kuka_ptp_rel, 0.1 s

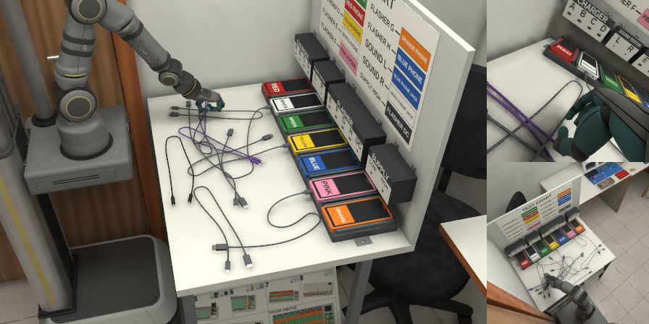R joints -14 11 0 138 32 -8 -6, 439 100 827, 3 21 -98, 99 -17 0, 6, tips 14 26 91, 15 53 92, 5 36 62. Torso joints 485. Base. Camera 255 -1231 1760, 16 74 -65, 98 -22 -1

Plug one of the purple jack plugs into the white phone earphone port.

PTP_REL {A1 0.36, A2 -0.23, A3 0.11, A4 0.12, A5 -0.39, A6 0.15, A7 0.17}
GRIP(5.9)
